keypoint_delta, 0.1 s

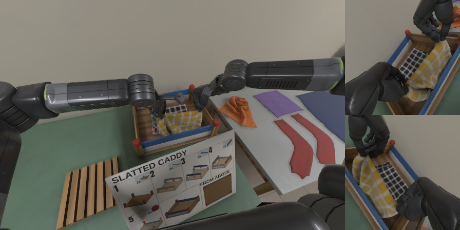R 117 406 409, 2 100 -5, -62 5 78, 0, tips 15 35 125, 19 49 125, 4 46 125, -13 47 122, -28 50 109. L -49 405 361, 1 100 -5, -15 -5 -99, 0, tips 17 -42 124, 21 -60 124, 4 -51 127, -13 -50 122, -28 -51 109. Base. Head -10 48. Camera 622, 0 74 67, 100 0 0

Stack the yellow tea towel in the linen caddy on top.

R496508512500501501500501501t502519493i500488495m501496498r500500500l500500500 L495508511502500501502500501t500486495i500505498m500508496r500500500l500500500 B500500500
